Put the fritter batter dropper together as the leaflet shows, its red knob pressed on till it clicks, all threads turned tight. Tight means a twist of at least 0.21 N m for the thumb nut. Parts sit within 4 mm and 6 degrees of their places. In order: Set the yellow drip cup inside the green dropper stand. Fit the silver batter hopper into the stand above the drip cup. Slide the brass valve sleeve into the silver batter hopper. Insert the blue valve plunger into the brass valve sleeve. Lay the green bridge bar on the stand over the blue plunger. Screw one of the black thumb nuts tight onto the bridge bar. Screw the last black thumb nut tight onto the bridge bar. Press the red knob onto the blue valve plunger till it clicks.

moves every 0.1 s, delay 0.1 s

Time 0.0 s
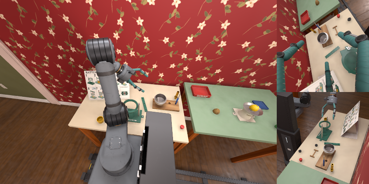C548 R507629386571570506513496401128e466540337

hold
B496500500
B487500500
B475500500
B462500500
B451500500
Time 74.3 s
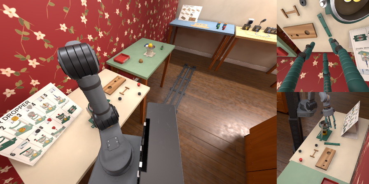C548 R416632387482593533497533406060e456536317

R499548513487510496500
R498548510486508495500
R499547509486507494500
R500544507487506494500
R500535504491505495500
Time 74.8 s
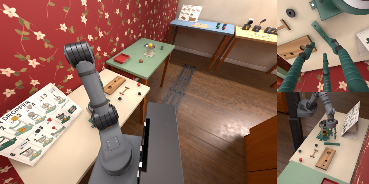C548 R416658393494599510481509402060e442547345

R500524502494503496500
R500511501
R500503501
hold
hold
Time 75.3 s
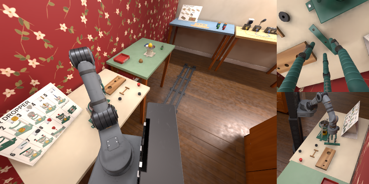C548 R416669395500600500477500403060e436557355

R498506500
R496513499
R495519498
R496521498
R498518499
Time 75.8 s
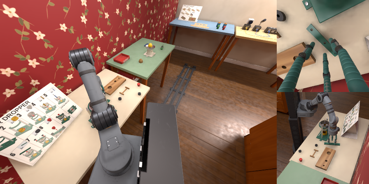C548 R414674394500600500477500403060e434559356

R499514500
R500508500
hold
hold
R500499500500499500470
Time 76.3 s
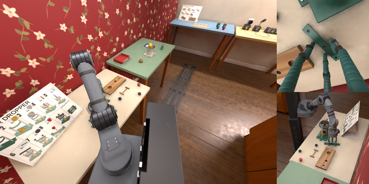C548 R414680394500600500477500403060e432562359

hold
R500500500500500500500
hold
hold
hold
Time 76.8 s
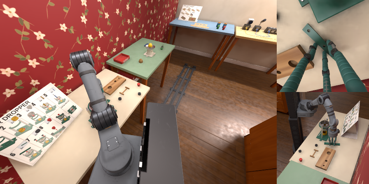C548 R414680394500600500477500403039e433562359

hold
hold
hold
hold
R500491500
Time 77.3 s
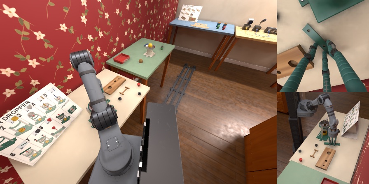C548 R414680394500600500477500403038e433562359

R500480500501499500500
R500466499503496502500
R500456496506494503500
R501454494509491505500
R501457492511488505500
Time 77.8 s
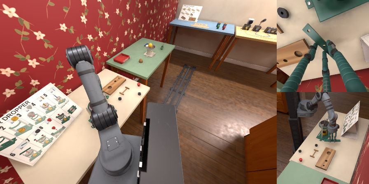C548 R414664393496600507484507402038e437553351

R502461490511487505500
R502465489511487504500
R502467488511486503500
R502467486510486502500
R503468484510485501500
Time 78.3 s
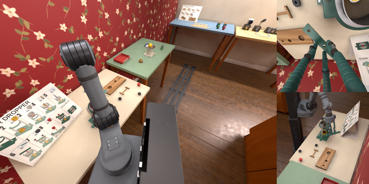C548 R415644387483595526507528404038e449539329

R504468483509484499500
R505469482507484497500
R506470482504484496500
R506472482502483494500
R506475482499483492500
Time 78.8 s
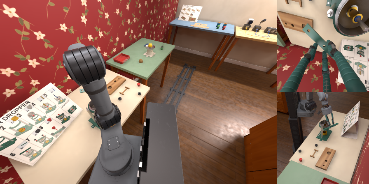C548 R417627378477592533536540415038e463536310

R506479482497484491500
R507482483496485490500
R508486482494485490500
R507489482492486490500
R508493481491486490500
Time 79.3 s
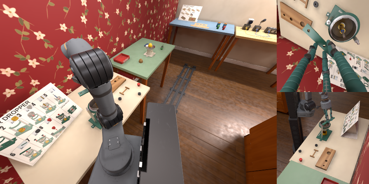C548 R421617368485597521565526429038e469536306

R508497480491487490500
R509501478491488491500
R509505477491488492500
R509507479492491494500
R507507482494494496500
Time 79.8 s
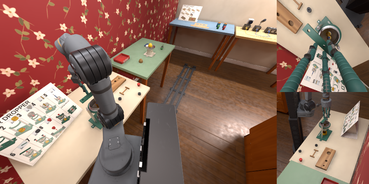C548 R426617357498600504583504444038e467536310

R504505490497497498500
hold
R500500500
hold
hold
R500501499
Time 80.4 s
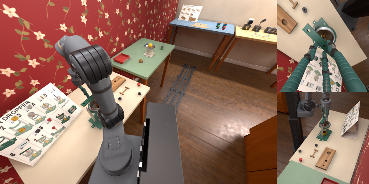C548 R428618353500600500585500447038e467536310

R499503499
R499504499
R500505500
R500505500
R500505500
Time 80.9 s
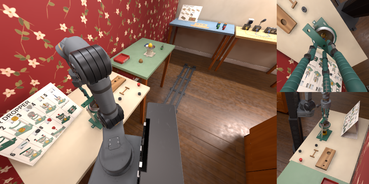C548 R427621353500600500585500447038e467536310

R500505500
R500505500
R500505500
R500505500
R500505499
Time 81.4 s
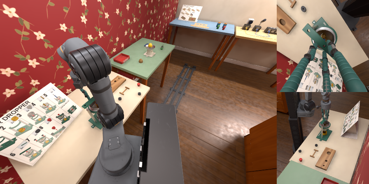C548 R427623353500600500585500447038e467536311

R500505499
R500505500
R500505500
R500504500
R500504500
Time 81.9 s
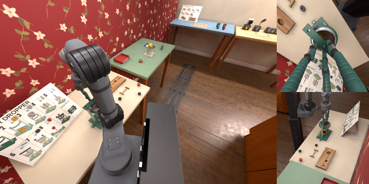C548 R427626352500600500585500447038e466536311

R500505500
R500505500
R500505500
R500505500
R500505500
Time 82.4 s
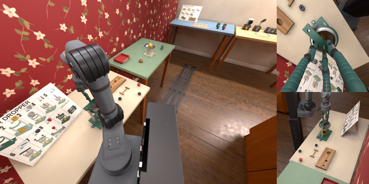C548 R427629352500600500585500447038e465536312

R500505500
R500505500
R500505500
R500504500
hold
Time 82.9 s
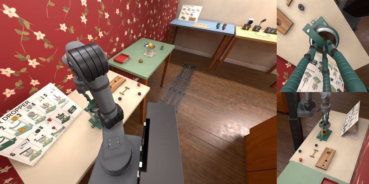C548 R427632353500600500585500447038e465536312

R500500500500500500500
hold
hold
R500501500500500500513
hold
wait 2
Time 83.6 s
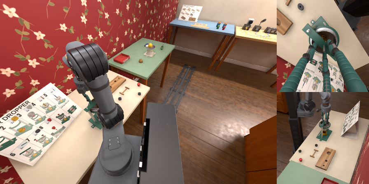C548 R427633352500600499585500447047e464536313

hold
hold
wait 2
R501491500
R501480500
R501471500
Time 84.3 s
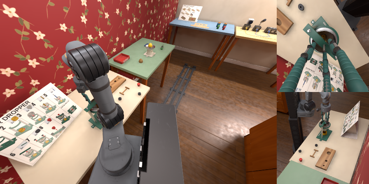C548 R428630352500600499585500447051e465536312

R501465500
R501458502
R503452505500500500497
R508451510
R513456516
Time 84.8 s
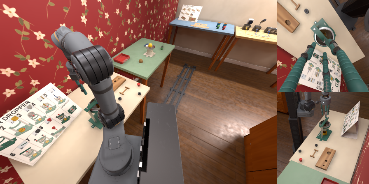C548 R429608354499600500585501447049e468536310

R518470523501501500500
R522486529503502502500
R528503533506503504500
R532516535510504506500
R532526533513506506500
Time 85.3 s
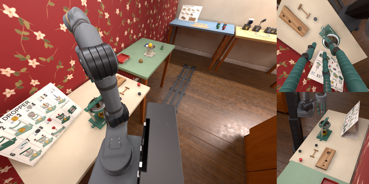C548 R440599368495600506583508445048e472536313

R531531530514507506500
R531534527513507505500
R532536525512507503500
R532538523511508501500
R532538521509508500500
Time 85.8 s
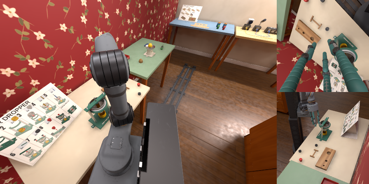C548 R457617384488595529574528439048e481536306

R533538518507508499500
R534539517504508498500
R535539515502508497500
R537539513500509497500
R538538512498509497500
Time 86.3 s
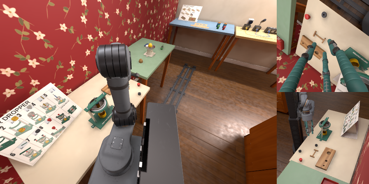C548 R475638393496593538566531431048e482536315

R539537511496510496500
R538537512494510497500
R536537514493510498500
R534537517494509498500
R529535519495508498500
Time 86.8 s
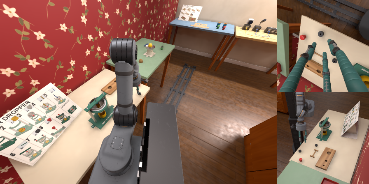C548 R495658400506596528553520418048e486541338

R520527517497506499500
R512519514498503499500
R506510507
hold
R499500500501500500500
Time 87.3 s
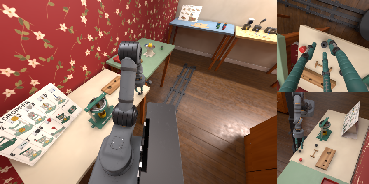C548 R503669407509597522548515414048e491550354

hold
hold
R500502501497500501500
R499505502494500502500
R498509503491500504500
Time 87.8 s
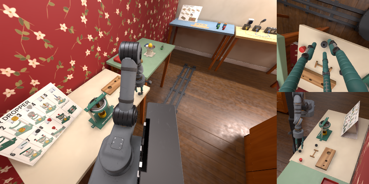C548 R503669407508598520548514413048e491550355

R498512504488500505500
R497514504488500505500
R497515503491500504500
R498516501495500502500
R500514500
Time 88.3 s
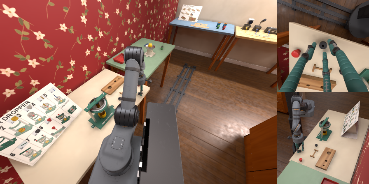C548 R501676408500600501547501412048e494560365

R500509500500500500500
hold
hold
R500499500500500500474
hold
hold
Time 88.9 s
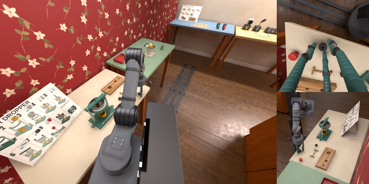C548 R501679409500600500547500412048e495563368

hold
hold
hold
hold
R500500500500500500493
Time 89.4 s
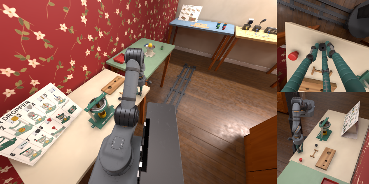C548 R501679409500600500547500412028e495563368

R500500500500500500504
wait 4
R500493500
R500484500501500500500
R496475498505500500500
R492469495509500500500
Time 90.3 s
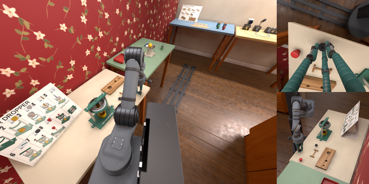C548 R501675409500600502547501412028e494561366

R485463492514500500500
R478460489516500501500
R473460485515500502500
R470461483513500503500
R468463481510499504500
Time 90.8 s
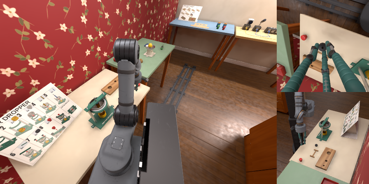C548 R491654403499596529547526415028e488543343

R466465480507499504500
R465467479504499504500
R464469478501499504500
R463471477497499504500
R462472476494499503500
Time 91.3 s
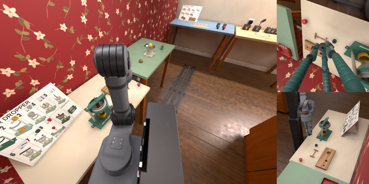C548 R472636392492592539545538419028e481536315

R461475475491499501500
R460478474488500500500
R460482474485500498500
R462486473483500497500
R465493474483500495500
